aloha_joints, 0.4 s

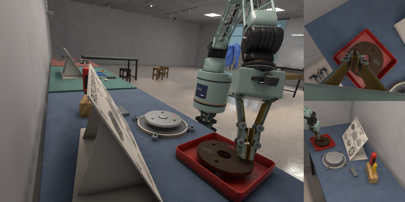R joints -48 57 77 0 26 0, 742 781 67, 23 25 -94, 74 -67 0, 7. Torso joints 157. Camera 1217 1007 336, -49 -82 -30, -87 49 8
[-0.832, 0.999, 1.338, -0.001, 0.457, 0.002, 0.04, 0.157]

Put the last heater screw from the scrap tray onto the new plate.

[-0.816, 0.937, 1.353, 0.005, 0.504, -0.010, 0.00, 0.157]
